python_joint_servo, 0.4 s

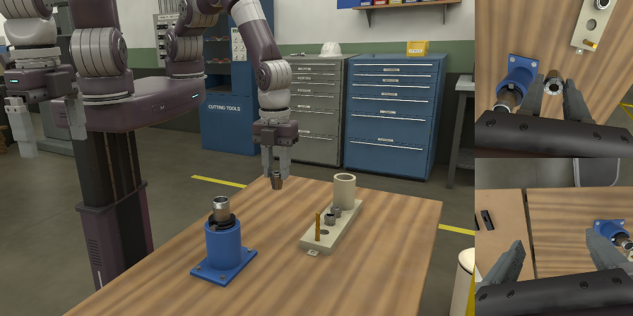R joints 67 3 17 126 0 35 -67, 166 -444 374, 0 1 -100, 0 100 1, 94. L joints -36 54 9 81 -1 35 -58, 446 -95 216, 2 0 -100, 100 -10 2, 32. Torso joints 943. Base. Camera 693 -882 538, -38 87 -32, 92 39 -5
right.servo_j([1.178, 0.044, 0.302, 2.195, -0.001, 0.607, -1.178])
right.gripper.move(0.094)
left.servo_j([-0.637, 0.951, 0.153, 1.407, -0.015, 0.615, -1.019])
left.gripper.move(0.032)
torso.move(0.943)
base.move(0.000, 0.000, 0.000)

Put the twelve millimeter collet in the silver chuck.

right.servo_j([1.177, 0.043, 0.302, 2.196, 0.000, 0.606, -1.178])
left.servo_j([-0.843, 0.873, 0.162, 1.463, -0.009, 0.634, -0.820])
left.gripper.move(0.000)
